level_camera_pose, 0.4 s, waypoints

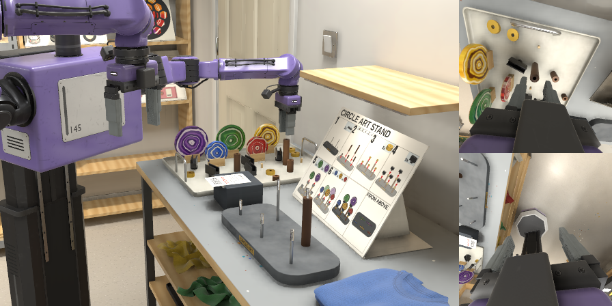R -187 306 1159, 0 100 0, -60 0 -80, 94. L 192 536 1952, 0 100 -1, 37 -1 -93, 36. Base. Camera 665, 0 30 95, 100 0 0
R453577540500600500440500420094 L548634738500600499537499407036 B500500500

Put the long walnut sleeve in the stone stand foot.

L548645739500600500538500407036
